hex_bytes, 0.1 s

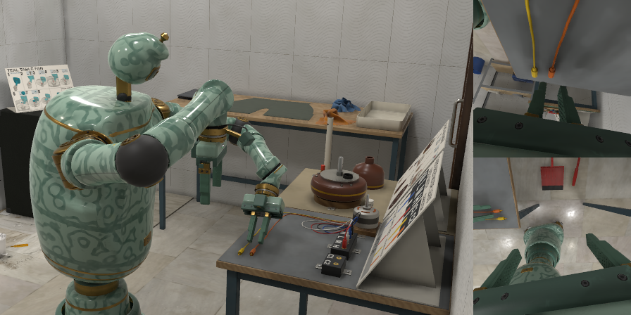R -45 444 1207, 0 100 0, -18 0 -98, 110. L 71 653 1402, -21 71 -67, 93 -5 -36, 21. Base. Camera 1519, 1 29 96, 100 -3 0

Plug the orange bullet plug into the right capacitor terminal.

8008008008008008000008247F981D7EB7E87D6CF4800800800
